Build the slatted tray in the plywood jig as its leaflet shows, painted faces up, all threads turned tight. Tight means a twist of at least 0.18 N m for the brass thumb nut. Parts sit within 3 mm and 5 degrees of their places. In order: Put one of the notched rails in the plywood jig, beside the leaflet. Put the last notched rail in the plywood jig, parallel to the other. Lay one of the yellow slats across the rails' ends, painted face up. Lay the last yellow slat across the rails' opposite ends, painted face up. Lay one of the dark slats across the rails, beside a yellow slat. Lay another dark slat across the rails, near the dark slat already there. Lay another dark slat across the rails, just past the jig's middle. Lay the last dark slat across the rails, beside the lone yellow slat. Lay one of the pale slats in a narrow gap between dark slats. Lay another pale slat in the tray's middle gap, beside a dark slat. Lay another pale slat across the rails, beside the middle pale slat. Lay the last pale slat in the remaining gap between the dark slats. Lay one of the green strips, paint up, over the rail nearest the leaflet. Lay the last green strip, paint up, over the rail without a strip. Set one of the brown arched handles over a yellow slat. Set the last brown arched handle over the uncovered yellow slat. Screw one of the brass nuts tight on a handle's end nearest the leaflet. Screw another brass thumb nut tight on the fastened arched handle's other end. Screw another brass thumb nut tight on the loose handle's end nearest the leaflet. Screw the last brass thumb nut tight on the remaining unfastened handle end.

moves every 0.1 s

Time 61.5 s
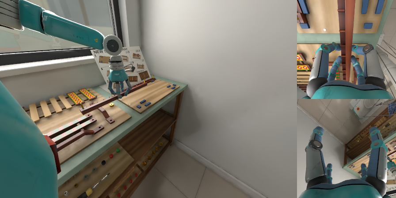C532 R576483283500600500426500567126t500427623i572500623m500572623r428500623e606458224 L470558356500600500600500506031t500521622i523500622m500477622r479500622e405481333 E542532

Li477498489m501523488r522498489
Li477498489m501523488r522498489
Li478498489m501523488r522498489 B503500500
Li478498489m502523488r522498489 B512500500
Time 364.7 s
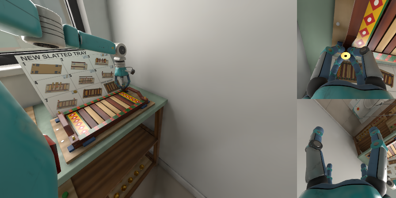C532 R576483283500600500426500567126t500427623i572500623m500572623r428500623e606458224 L463566396501600498517498402017t500512621i515500622m500482621r485500622e425494338 E542532

L498498499499558500500i481494489m501520489r519494490
L498499500499554500500i481494489m501520489r519494489
L498499500500534500500i481494489m501519490r519494490
L499498499500513499500i481494489m501520489r519494490
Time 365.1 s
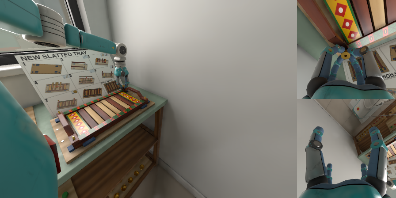C532 R576483283500600500426500567126t500427623i572500623m500572623r428500623e606458224 L463566396499600498457498410017t500512621i515500622m500482621r485500622e425493338 E542532

Li481494489m501520489r519494490
Li481494489m501520489r519494489
Lt500491495i485495492m501515492r515495492
L499499499500497500500t500497499i495498498m500506498r505498498e501504500
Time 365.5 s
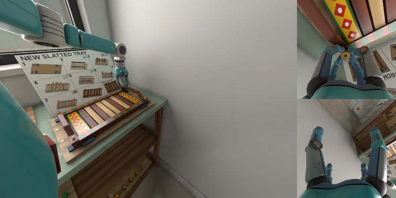C532 R576483283500600500426500567126t500427623i572500623m500572623r428500623e606458224 L463566396500600498457498410017t500512621i515500623m500482621r485500622e425493338 E542532

L499499499500493500500t500501500i501500500m500499500r499500500e501504500
L499499499500484501500t500502500i502500500m500498500r498500500
L499499500501474501500t500503500i503500500m500497500r497500500
L500498500501460500500
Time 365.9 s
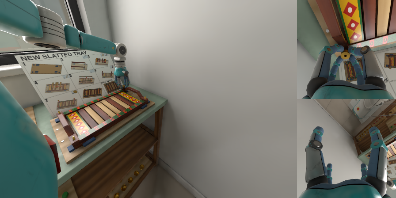C532 R576483283500600500426500567126t500427623i572500623m500572623r428500623e606458224 L463566396500600498485498401023t500515622i518500623m500479621r483500622e425494338 E542532

L500497500501448500500m500499500
L500497500501443500500m500502500
L500497500501442500500m500504500
L500498500500441500500m500505500
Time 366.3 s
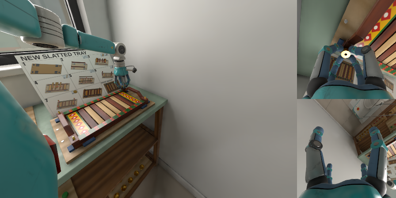C532 R576483283500600500426500567126t500427623i572500623m500572623r428500623e606458224 L463565396502600499555498416023t500516622i519500623m500480621r481500623e424494338 E542532

L500498500500442500500
L500498500501442501500t500500499
L500497500501441501500e498504498
L500497500501441500500t500499499m500501499
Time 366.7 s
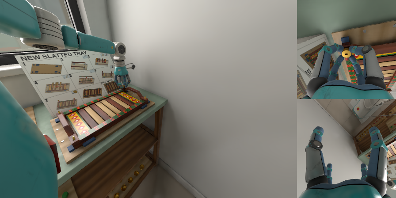C532 R576483283500600500426500567126t500427623i572500623m500572623r428500623e606458224 L463565397502600501600498498021t500517621i519500623m500483621r481500623e423495337 E542532

L499499499501442500500
L499499499501442500500
L500498499501441501500
L500498500500441501500
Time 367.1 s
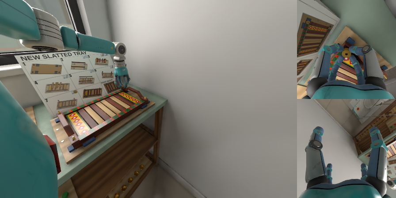C532 R576483283500600500426500567126t500427623i572500623m500572623r428500623e606458224 L463565397501600502567498574021t500517621i519500623m500483621r481500623e423496337 E542532

L499499500500441500500
L499499500501442500500
L500498499501442500500t500498500
L500498499501442501500
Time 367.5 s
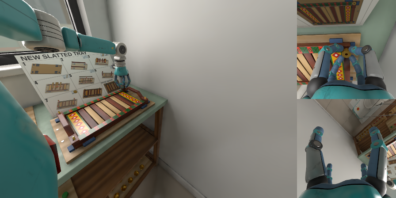C532 R576483283500600500426500567126t500427623i572500623m500572623r428500623e606458224 L463565397500600502498498600021t500517621i519500623m500482621r481500623e424497337 E542532

L500499499501441501500t500499500
L500499499501441500500e504507499
L500499499500441500500m500502500
L499499499500441500500
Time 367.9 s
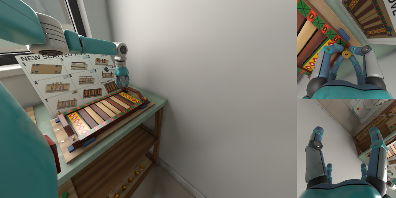C532 R576483283500600500426500567126t500427623i572500623m500572623r428500623e606458224 L463565397498600501423498563021t500517622i519500623m500482621r481500623e425499336 E542532

L500498499501442501500t500499499
L499498499501442501500
L499499500501441500500m500502499
L499499500501441500500
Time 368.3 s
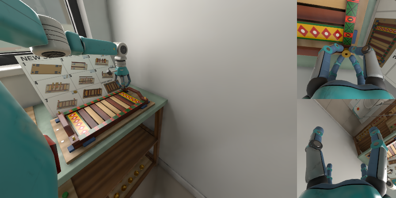C532 R576483283500600500426500567126t500427623i572500623m500572623r428500623e606458224 L463565397498600499404498472021t500517621i519500623m500483621r481500623e426500336 E542532

L499499499500446500500
L500498499500466500500
L500498499500487500500m500502499
hold
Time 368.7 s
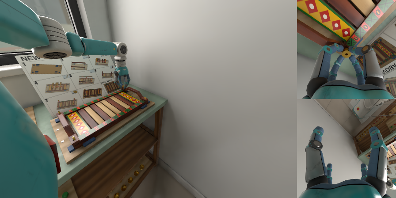C532 R576483283500600500426500567126t500427623i572500623m500572623r428500623e606458224 L463565397499600498424498435020t500517621i519500623m500483621r481500623e427501336 E542532

L499499500500500500500t500498500
hold
hold
L499498499500501500500t500502501i496500500m500496501r503500500
L499498499500502500500t500503501m500496502r504500500
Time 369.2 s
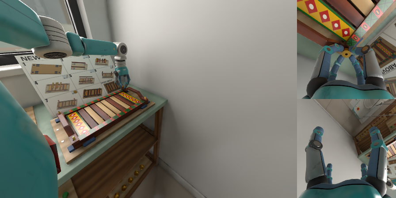C532 R576483283500600500426500567126t500427623i572500623m500572623r428500623e606458224 L463565397499600498423498436021t500517622i519500623m500482621r482500623e427501336 E542532

L500499499500503500500i495500500m500496502
L500499499500506500500i499500500r500500501
L500499500500514500500t500492497i488500494m500511496r511500495
L499499500500523500500t500484492i477500486m500522488r523500486
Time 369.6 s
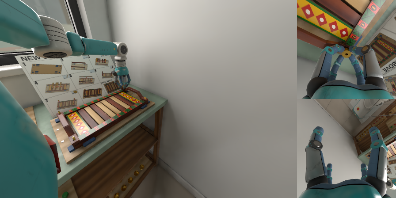C532 R576483283500600500426500567126t500427623i572500623m500572623r428500623e606458224 L463565397498600498414497449019t500516622i515500623m500483621r484500623e427501336 E542532

L499499499500536499500t500479488i470500479m500528482r530500479
L499498499500548499500t500482489i471500479m500524484
L500498499500553500500m500523485
L500498499499554500500
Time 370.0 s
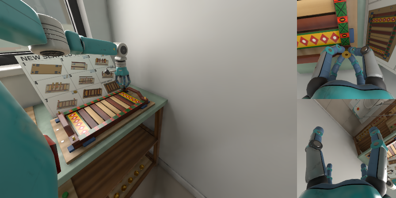C532 R576483283500600500426500567126t500427623i572500623m500572623r428500623e606458224 L463565397498600500400498506016t500514621i514500622m500485620r485500622e426499336 E542532

L500498499499555499500t500486491i475500483m500520488r525500483
L499498500500555499500t500489494i480500488m500515492r520500488e496501499
L499498499500554499500
L500498499499554500500
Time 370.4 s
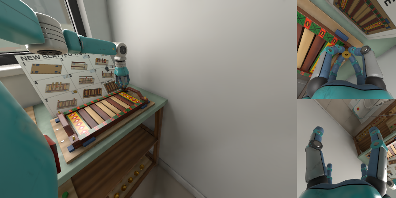C532 R576483283500600500426500567126t500427623i572500623m500572623r428500623e606458224 L463565397499600501443498582017t500515621i515500622m500484621r485500622e425499336 E542532

L500498499499555500500
L500498499500555500500
L499498499500554499500
L499498499499554499500
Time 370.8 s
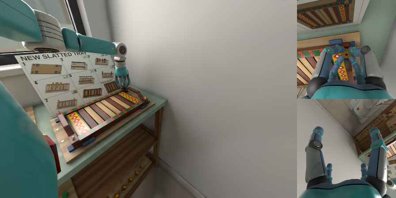C532 R576483283500600500426500567126t500427623i572500623m500572623r428500623e606458224 L463565397499600502509498600017t500515621i515500622m500484621r485500622e423497336 E542532

L499499499499555500500
L499499499500555500500i479500487
L499498499500554499500
L499498499499554499500
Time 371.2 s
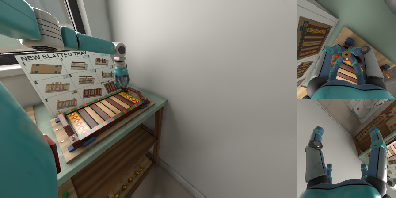C532 R576483283500600500426500567126t500427623i572500623m500572623r428500623e606458224 L463565397501600502578498562017t500515621i515500622m500484621r485500622e423496337 E542532

L499498499499555500500t500488493i478500486m500516491r522500487
L499498499500555500500t500486492i475500484m500519489r524500485
L499499499500554500500
L499498500499554500500
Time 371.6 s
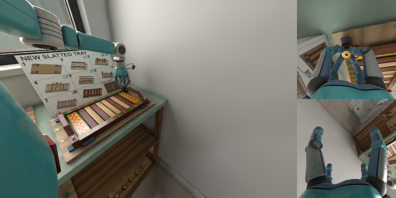C532 R576483283500600500426500567126t500427623i572500623m500572623r428500623e606458224 L463565397502600501597498478017t500515621i515500622m500485621r485500622e423495337 E542532

L499498500499555500500t500484490i473500481m500521487r527500482
L499498499499555499500
L499498499499555499500
L499498500500554500500
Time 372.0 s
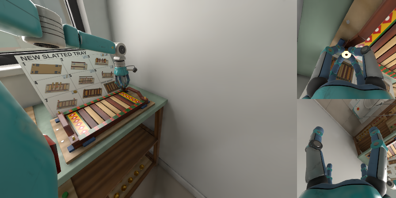C532 R576483283500600500426500567126t500427623i572500623m500572623r428500623e606458224 L463565397502600498551498414016t500514621i514500622m500485621r485500622e425494338 E542532

L499498500500554500500
L499498500499554499500
L499498500499555499500t500483490i472500480m500523486r528500481e503502500
L499498499500551500500
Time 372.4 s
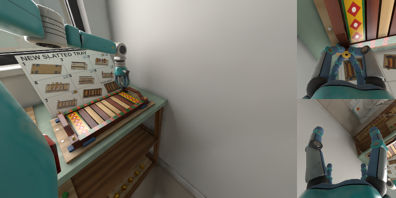C532 R576483283500600500426500567126t500427623i572500623m500572623r428500623e606458224 L463566397500600498474498403016t500514621i514500622m500485621r485500622e426494338 E542532

L500498499500532500500
L499498500500512500500
hold
hold
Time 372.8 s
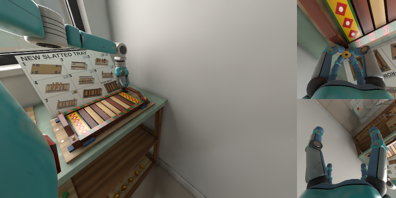C532 R576483283500600500426500567126t500427623i572500623m500572623r428500623e606458224 L463566397500600498456498410016t500514621i515500622m500485621r485500622e426494338 E542532

L499498500500497500500t500487493i477500486m500517490r522500487
L499498499500493500500t500495498i492500496m500506497r508500496
L500498499500484500500t500501500i501500500m500499500r499500500
L499498500500474500500t500502500i502500500m500498500r498500500
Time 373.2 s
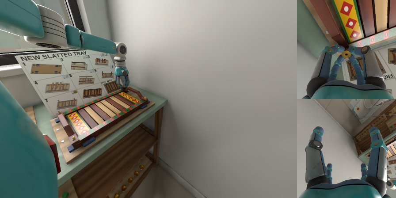C532 R576483283500600500426500567126t500427623i572500623m500572623r428500623e606458224 L463565397500600497472498404020t500516622i516500623m500483621r483500623e426494338 E542532

L499499500501460500500t500502500i502500500m500498500r498500500
L499499499501449501500
L500498499501443501500t500500499
L500498500501442500500m500501500
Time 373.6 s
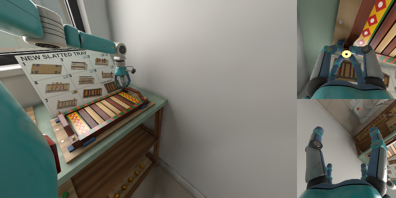C532 R576483283500600500426500567126t500427623i572500623m500572623r428500623e606458224 L463565397501600499545498411023t500518621i518500623m500482621r482500623e425494338 E542532

L500499500501441500500
L499499499500441500500
L500498499500441500500
L500498499501441500500
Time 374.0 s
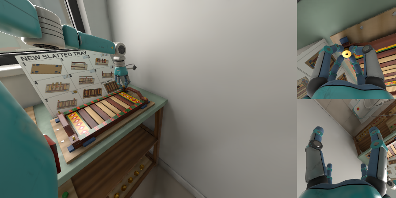C532 R576483283500600500426500567126t500427623i572500623m500572623r428500623e606458224 L463565397502600500597498477022t500518621i518500623m500483621r482500623e424494337 E542532

L500499499501442501500e497504497
L499499499501442501500
L500499499501442500500
L500498500501441500500
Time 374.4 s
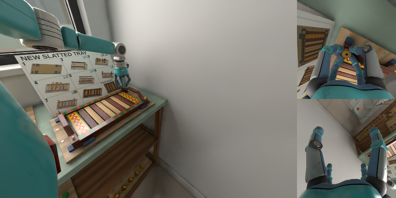C532 R576483283500600500426500567126t500427623i572500623m500572623r428500623e606458224 L463565397501600502581498558022t500518621i518500623m500482621r482500623e423496337 E542532

L500498500501441500500
L500498499500442500500m500501499
L500499499500442500500
L499499500501441501500m500502499
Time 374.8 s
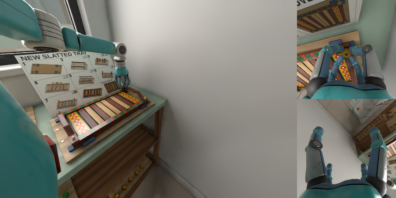C532 R576483283500600500426500567126t500427623i572500623m500572623r428500623e606458224 L463565397500600502508498600022t500518621i518500623m500482621r482500623e424496337 E542532

L500498500501441501500
L500498499501442500500e503507499
L500499499501442500500
L499499500500441500500m500503499
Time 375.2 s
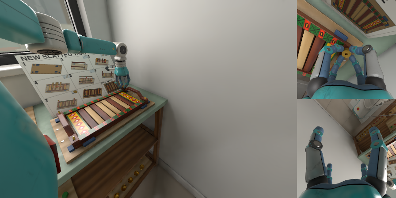C532 R576483283500600500426500567126t500427623i572500623m500572623r428500623e606458224 L463565397498600501430498571022t500518621i518500623m500483621r482500623e425498336 E542532

L499499500500441501500
L500499500501442501500
L499498500501442501500
L499499499500441500500
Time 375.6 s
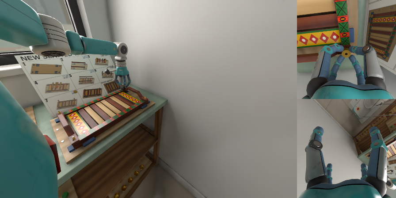C532 R576483283500600500426500567126t500427623i572500623m500572623r428500623e606458224 L463565397498600499400498493021t500518621i518500623m500483621r482500623e426500336 E542532

L499499499501441500500t500499500i499500499
L499499499501446501500
L499498499500466500500m500502500
L499498499500487500500
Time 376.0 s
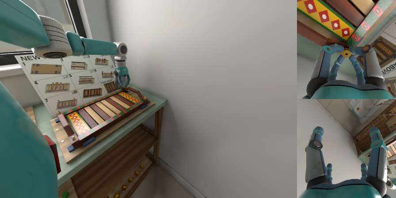C532 R576483283500600500426500567126t500427623i572500623m500572623r428500623e606458224 L463565397499600498423498436021t500518621i518500622m500483621r482500623e427501336 E542532

hold
hold
L499499500500501500500t500500502i499500501m500497502r503500501
L499499500500502500500t500499502i498500501m500496502r504500501
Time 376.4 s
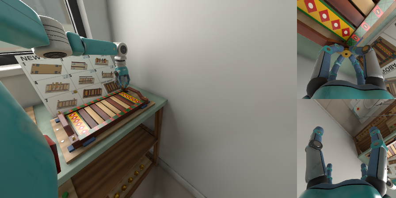C532 R576483283500600500426500567126t500427623i572500623m500572623r428500623e606458224 L463565397499600498423498436022t500518622i518500623m500482622r483500623e427501336 E542532

L500499499500504500500t500498501i502500501r504500500
L500499499500506500500t500496500r506500499
L500499499500513499500t500499500i498500500m500501500r503500499
L500498499500523499500t500493497i487500495m500512495r513500494
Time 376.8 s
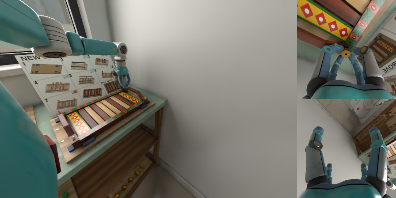C532 R576483283500600500426500567126t500427623i572500623m500572623r428500623e606458224 L463565397499600498414498448022t500516623i518500623m500481623r485500624e427501336 E542532

L500499499500537500500t500486492i477500488m500522489r522500487
L501499500499548500500t500484491i476500486m500523487r525500484
L501498500499553499500t500487492i479500487m500520489r523500485
L500498499499554499500r522500486
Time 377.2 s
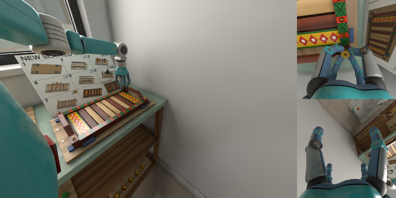C532 R576483283500600500426500567126t500427623i572500623m500572623r428500623e606458224 L463565397498600499401498516017t500513622i516500623m500483622r487500622e427499336 E542532

L500498499500555499500t500488493i478500487
L499498499500555500500i477500486m500522487r523500485
L499499499500555500500i478500487m500520488r521500487e497501499
L499499499499554500500t500487493i477500486m500522487r523500486
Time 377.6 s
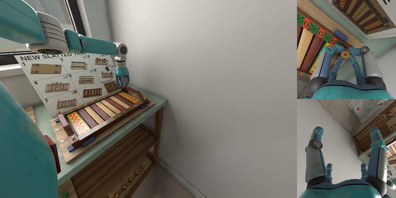C532 R576483283500600500426500567126t500427623i572500623m500572623r428500623e606458224 L463565397498600501435498576017t500513622i516500623m500483622r487500622e425498336 E542532

L499498498499554500500t500485491i474500483m500525485r525500483
L498498498499555500500t500483490i472500481m500527483r528500481
L498498498499555499500t500482489i470500480m500528482r529500479
L498498498499554499500m500528481
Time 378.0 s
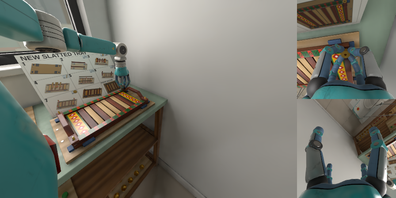C532 R576483283500600500426500567126t500427623i572500623m500572623r428500623e606458224 L464565397500600502519498598016t500513622i516500622m500483622r487500622e424497337 E542532

L497498499500554500500t500483489
L497498499500554500500
L497498499500555500500
L497498499500555500500
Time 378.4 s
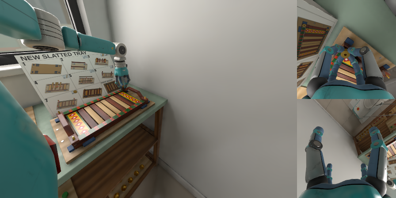C532 R576483283500600500426500567126t500427623i572500623m500572623r428500623e606458224 L464566397501600502584498554016t500513622i516500622m500483622r487500622e423496337 E542532

L497498500499554500500
L497498500499554500500
L498499500500554499500
L498499501500555499500
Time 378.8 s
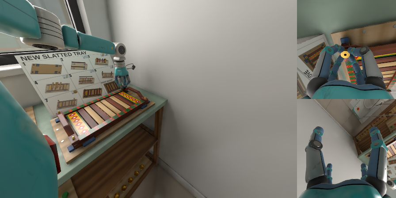C532 R576483283500600500426500567126t500427623i572500623m500572623r428500623e606458224 L463566397502600500597498477016t500513621i516500622m500483622r487500622e423495337 E542532

L498498501500555500500
L499499501499554500500
L500499501499554500500
L500499501500555499500
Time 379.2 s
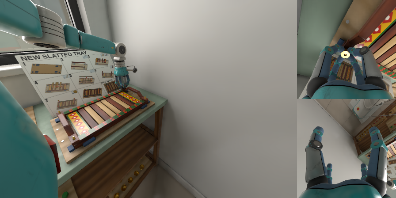C532 R576483283500600500426500567126t500427623i572500623m500572623r428500623e606458224 L463566397501600498551498414016t500513621i516500622m500483622r487500622e425494338 E542532

L500498501500555499500
L500498501500554500500
L501498501499554500500i470499479r528499480e505502500
L501498501499551499500
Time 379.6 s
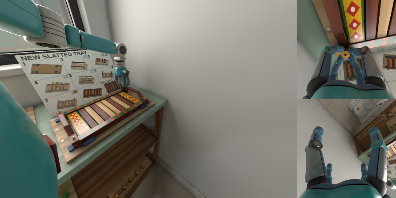C532 R576483283500600500426500567126t500427623i572500623m500572623r428500623e606458224 L463566397500600497475497403016t500513621i516500622m500483622r487500622e426494338 E542532

L501498501500532499500
L501498501500512500500
hold
hold
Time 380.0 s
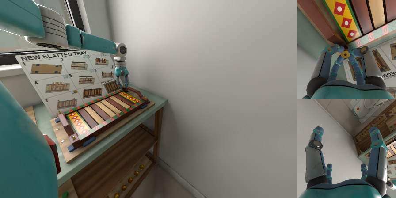C532 R576483283500600500426500567126t500427623i572500623m500572623r428500623e606458224 L463566397499600497456497410016t500513621i516500622m500483622r487500622e426494338 E542532

L500499500500500500500
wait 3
L500499500500500500500
hold
hold
Lt500484490i470499478r528499480
Li471499479m500527482r527499481
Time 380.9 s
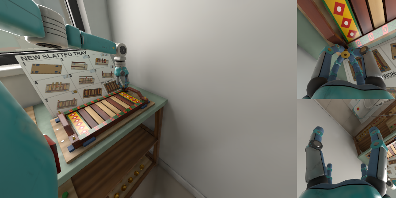C532 R576483283500600500426500567126t500427623i572500623m500572623r428500623e606458224 L463566397500600497455497411016t500513621i516500622m500483622r487500622e426494338 E542532

L500498500500497500500t500492496i484499492m500514493r514499492
L501498500501494500500t500501500i500500501m500500501r501500500
L501498500501487500500t500501500i501500500m500499500r499500500
L501498500501479500500t500502500i503500500m500497500r498500500
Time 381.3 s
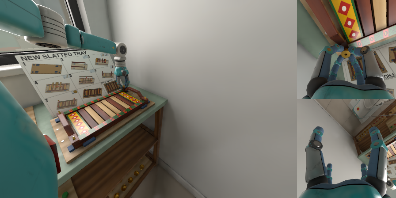C532 R576483283500600500426500567126t500427623i572500623m500572623r428500623e606458224 L463565397500600498468498405020t500516622i518500623m500482623r484500623e426494338 E542532

L501499500500466500500t500502499i503500499m500497499r498500499
L500499500500452500500
L500498500501444501500t500501499i501500500m500501500r499500499
L500498500501442501500m500501500
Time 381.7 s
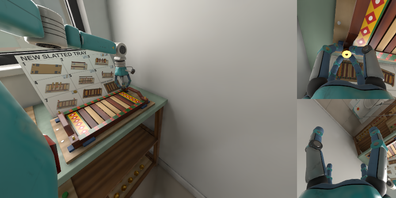C532 R576483283500600500426500567126t500427623i572500623m500572623r428500623e606458224 L463565397501600498537498407024t500518622i520500623m500480622r482500623e426494338 E542532

L500498500501441500500
L500498499501441500500
L500498499501442500500
L500499499501442500500r501500500
